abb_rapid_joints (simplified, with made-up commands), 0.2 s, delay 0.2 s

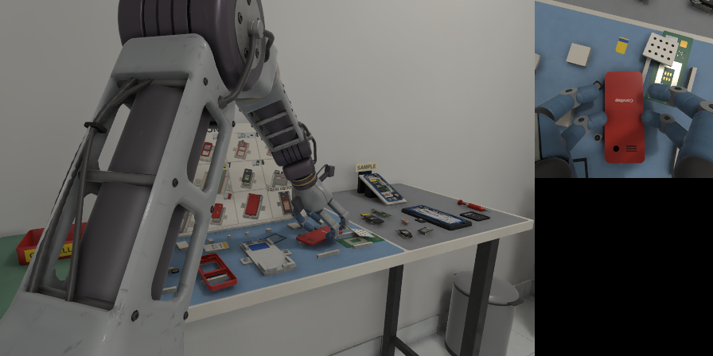R joints -4 28 91 -25 38 138, 1008 -14 22, 44 -23 -87, -46 -89 0, 54, tips 18 -35 135, 18 35 135, -18 29 134, -18 -30 134. Torso joints 198. Base. Camera 279 -164 323, 90 37 -23, 38 -92 0
MoveAbsJ [-4.3,27.6,91.1,-24.9,38.4,138.3], v10, fine, tool0;
g_MoveTo 54.2;
Set_thumb [18.4,-34.8,134.8];
Set_index [18.4,35.4,135.1];
Set_middle [-18.4,29.4,134.2];
Set_ring [-18.4,-29.5,134.2];
Set_torso [198.3];
Set_base [0.0,0.0,0.0];

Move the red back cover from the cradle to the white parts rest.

MoveAbsJ [-4.3,27.6,91.4,-25.1,38.1,138.5], v10, fine, tool0;
g_MoveTo 54.4;
Set_thumb [18.4,-35.2,134.5];
Set_index [18.4,35.0,134.5];
Set_middle [-18.4,35.0,135.6];
Set_ring [-18.4,-34.4,135.2];
Set_base [0.0,-0.1,0.0];
